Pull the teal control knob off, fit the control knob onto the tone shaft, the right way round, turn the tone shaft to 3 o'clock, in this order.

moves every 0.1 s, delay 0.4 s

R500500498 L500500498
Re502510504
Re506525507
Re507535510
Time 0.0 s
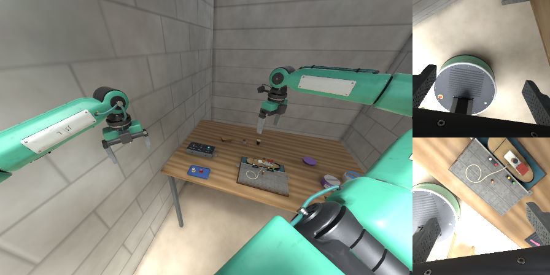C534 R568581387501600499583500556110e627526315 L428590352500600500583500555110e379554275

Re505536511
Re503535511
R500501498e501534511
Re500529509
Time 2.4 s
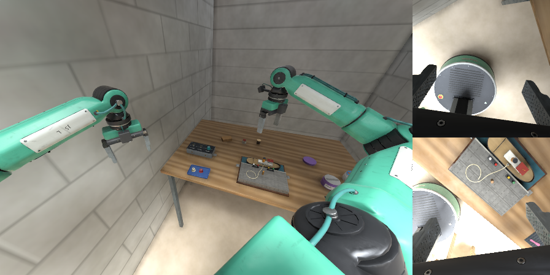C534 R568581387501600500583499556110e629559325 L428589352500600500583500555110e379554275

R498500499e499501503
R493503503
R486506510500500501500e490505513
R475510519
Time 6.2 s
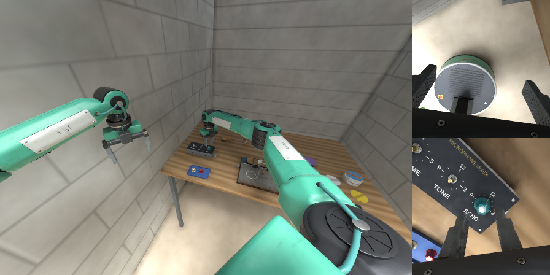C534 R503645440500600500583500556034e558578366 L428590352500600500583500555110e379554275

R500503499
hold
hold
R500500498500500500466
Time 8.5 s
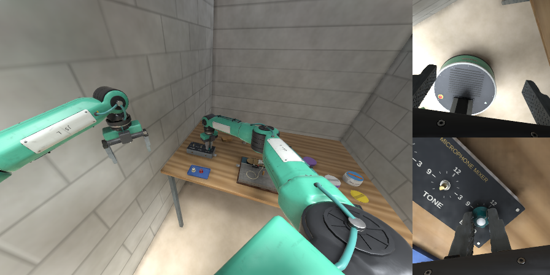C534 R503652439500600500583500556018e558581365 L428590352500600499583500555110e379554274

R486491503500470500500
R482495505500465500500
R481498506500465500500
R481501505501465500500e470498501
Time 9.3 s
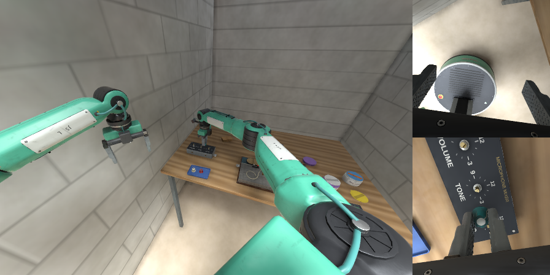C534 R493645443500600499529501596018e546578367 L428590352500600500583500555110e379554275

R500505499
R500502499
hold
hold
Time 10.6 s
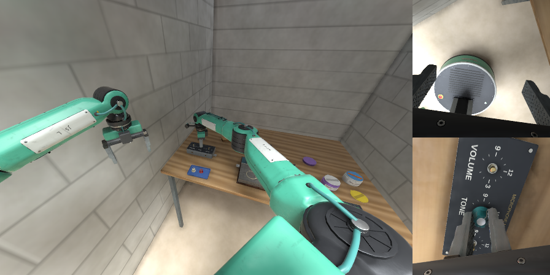C534 R489650445500600500492500600018e537580366 L428590352500600500583500555110e379554275

R501513498
R501515498
R501513498
R501510498
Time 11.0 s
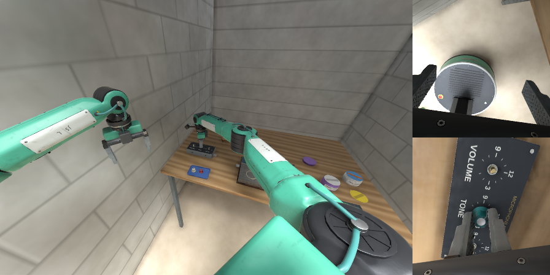C534 R489651445500600500492500600018e536581366 L428590352500600500583500555110e379554275

R501507498
R501503498
R501500498
R501498498
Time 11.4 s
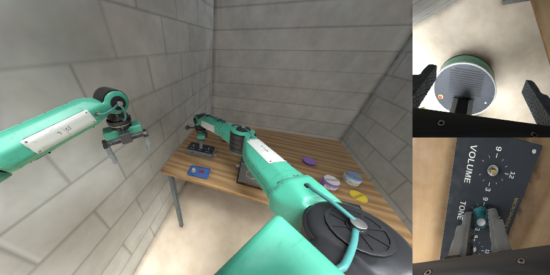C534 R489652446500600500492500600018e535582366 L428590352500600500583500555110e379554276

R501497498
hold
R500497498
hold
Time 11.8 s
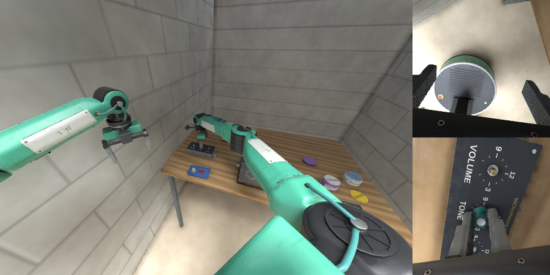C534 R489652445500600500492500600018e536582365 L428590352500600500583500555110e379554275

R500497498500501500500
R500498498500506500500
R500500498500513500500
R501500498500524500500
R501500498500534500500e498498501
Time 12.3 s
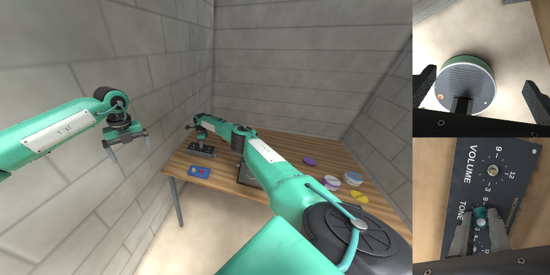C534 R489652445500600500493500600018e536582365 L428590352500600500583500555110e379554275

R501500498499539500500
R501500498499541500500
R501500498500541499500
R501500498500542499500
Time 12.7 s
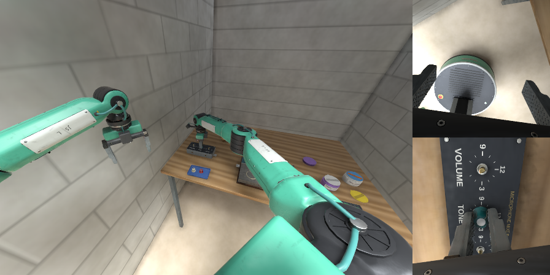C534 R489652445500600500520500598018e536582365 L428590352500600500583500555110e379554275

R500500498500542500500
R500500498499541500500
R501500498499541500500e496498499
R501500498500542500500
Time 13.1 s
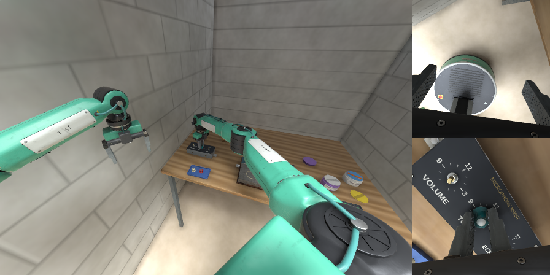C534 R489652445500600500579500561018e536582365 L428590352500600500583500555110e379554275

R501500498500542500500
R501500498500541500500
R501500498500541500500
R501500498500541500500
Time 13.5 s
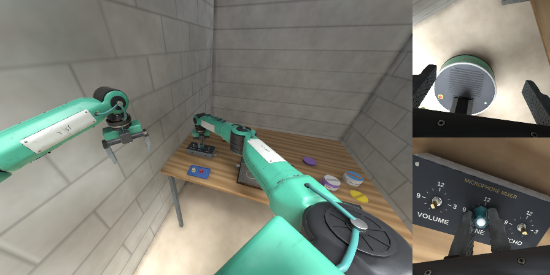C534 R489652445500600500599500510018e535582365 L428590352500600500583500555110e379554275

R500500498499537500500
R500500498499532500500e495497499
R500500498500523500500
R501500498500513500500
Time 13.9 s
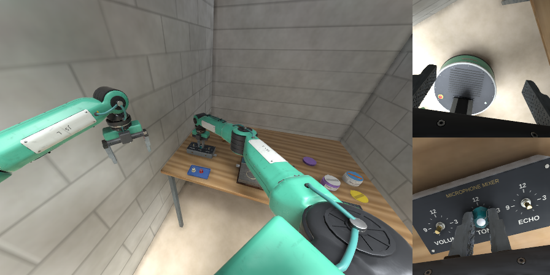C534 R489652445500600500586500449018e536582365 L428590352500600500583500555110e379554275

R501500498500506500500
hold
hold
R501500498500499500520
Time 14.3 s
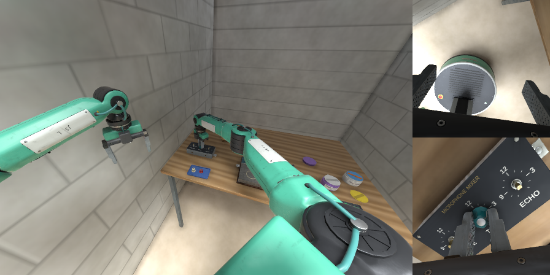C534 R489652445500600500557500418018e536582365 L428590352500600500583500555110e379554275

hold
hold
hold
hold
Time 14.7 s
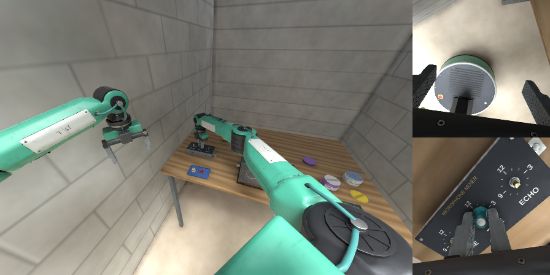C534 R489652445500600500555500416019e536582365 L428590352500600500583500555110e379554275

R500495499
R500490499500500500522
R500481499
R499473498500500500540
R500466498500500500540
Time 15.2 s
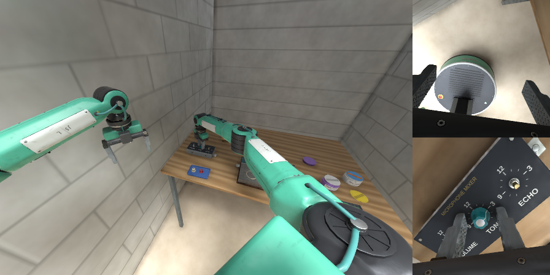C534 R489652445500600500556500417038e536582366 L428590352500600500583500555110e379554275

R501465499500500500529
R500471499
R499480498
R500488499
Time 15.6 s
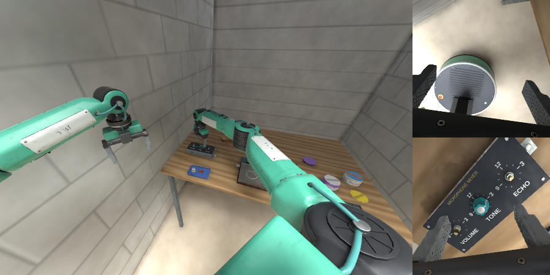C534 R489643445500600500555500417092e538578366 L428590352500600500583500555110e379554275

hold
hold
hold
hold
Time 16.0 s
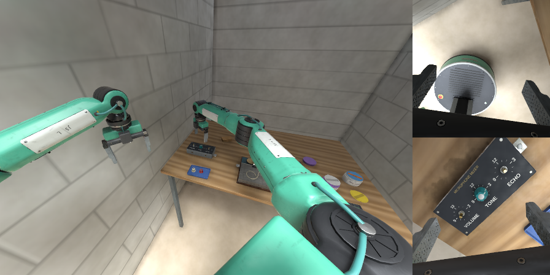C534 R489631445500600500555500417110e541573367 L428590352500600500583500555110e379554275

hold
hold
hold
hold
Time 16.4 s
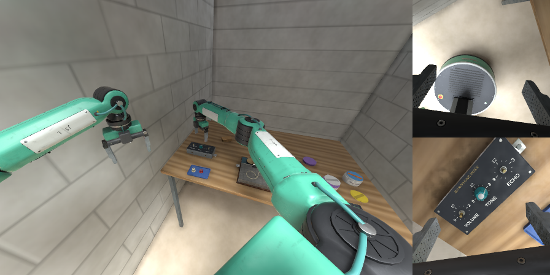C534 R489631445500600500555500417110e541572367 L428590352500600500583500555110e379554275

hold
hold
hold
hold
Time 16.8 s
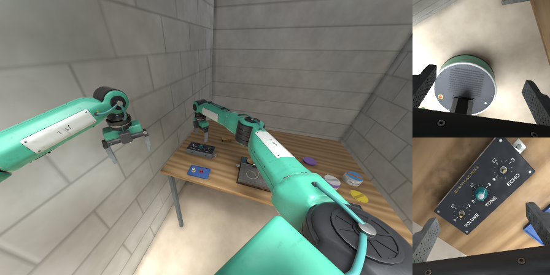C534 R489631445500600500555500417110e541572367 L428590352500600500583500555110e379554275

done
